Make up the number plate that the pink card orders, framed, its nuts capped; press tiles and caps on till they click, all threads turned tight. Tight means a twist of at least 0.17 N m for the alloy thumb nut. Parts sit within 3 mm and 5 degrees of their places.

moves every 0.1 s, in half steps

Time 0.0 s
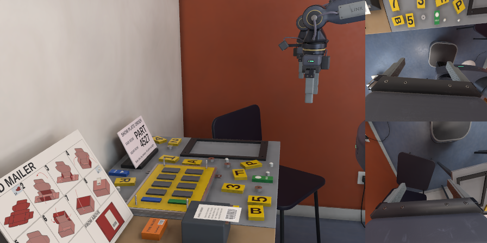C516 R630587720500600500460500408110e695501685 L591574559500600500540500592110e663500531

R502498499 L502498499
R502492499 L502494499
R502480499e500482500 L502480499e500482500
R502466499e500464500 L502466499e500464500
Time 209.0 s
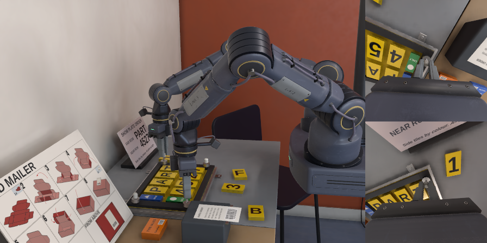C516 R476638618501600500552500586013e544551644 L496638533500600500510500400013e535529486

hold
hold
R501500502 L502500499
R501504502501500502500 L500504500
R503506501 L500506500
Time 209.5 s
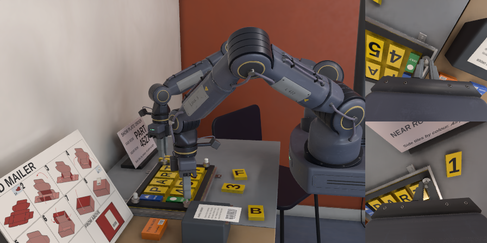C516 R475639618500600500552500585013e544551644 L496639533500600500510500400013e534529486

R503506501 L503506501
R503506501 L503506501
R503510501 L502508499
R503514501 L500508500
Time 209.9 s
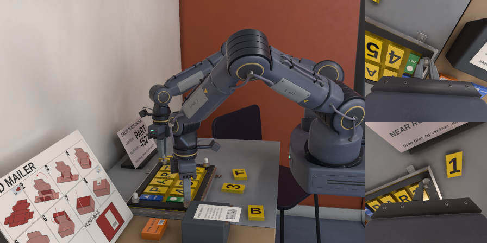C516 R475639618499600500552500585013e544551644 L496640533500600500510500400013e534530487

R503516501 L501506502
L501504502
hold
hold
R504510500
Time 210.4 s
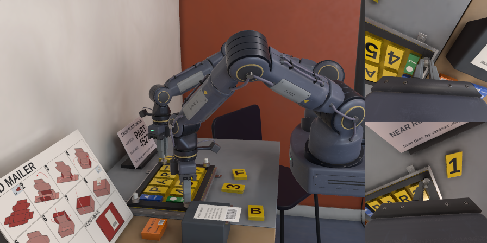C516 R475639618499600500552500585013e544552643 L496641533500600500510500400013e533531487

R506502500
hold
R505502502
R503502503
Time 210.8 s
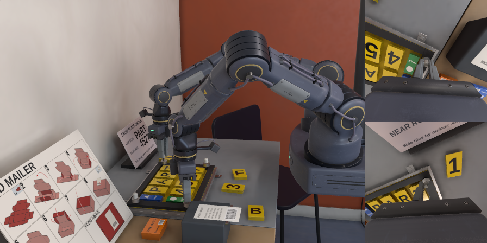C516 R475639618499600500552500585013e544551644 L496641533500600500510500400013e533531487

R501502504
R499500503
R496500501
R497500499
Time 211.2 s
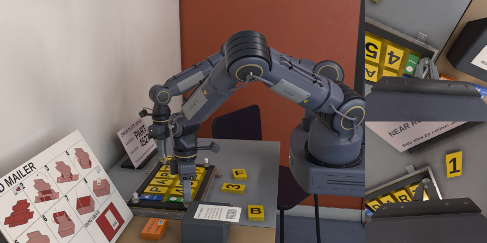C516 R475639618500600500552500586013e544552644 L496641533500600500510500400013e533531487

hold
R499500498
R501500497
R503500497
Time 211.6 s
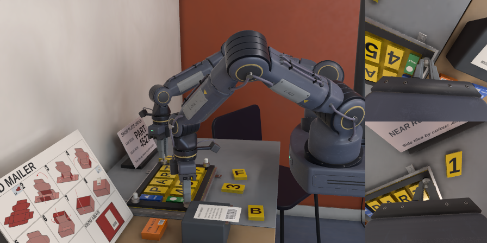C516 R475639618500600501552500585013e544551643 L496641533500600500510500400013e533531487

R504502499
R503508501
R501514502
hold
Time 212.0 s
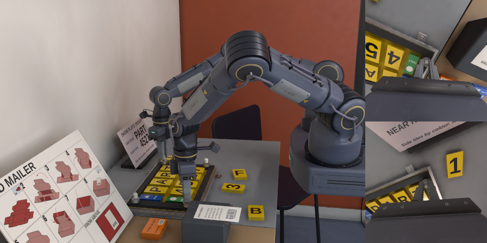C516 R476641618500600500552500585013e544552643 L496641533500600500510500400013e533531487

R500504500
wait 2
R500502500498500501510 L502502499500500500510
R500502500498500501508 L502502499500500500508
hold
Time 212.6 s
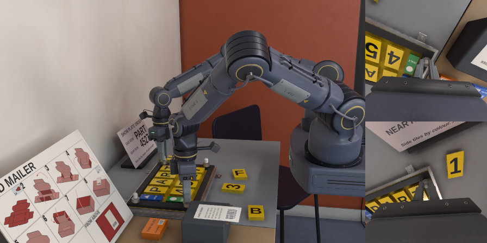C516 R476641618500600500552500585013e544552644 L496641533500600500510500400014e533531487

hold
L503498501
R503496501
R503490501 L503492501
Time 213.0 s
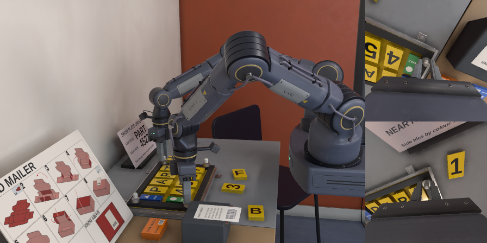C516 R475642618500600500552500585021e543552644 L496642533500600500510500400021e533531487

R504484500 L503486501
R504480500 L503480501
R504480500 L503480501
R504484500 L502484499
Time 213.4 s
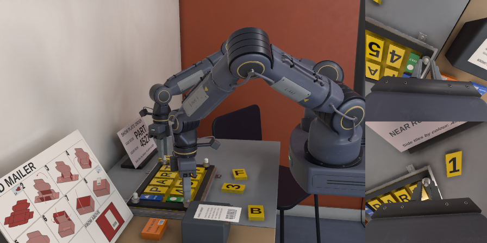C516 R476638618500600500552501585021e544550644 L496638533500600500510500400021e535529486

hold
hold
R503500501500500500479 L503500501500500500479
hold
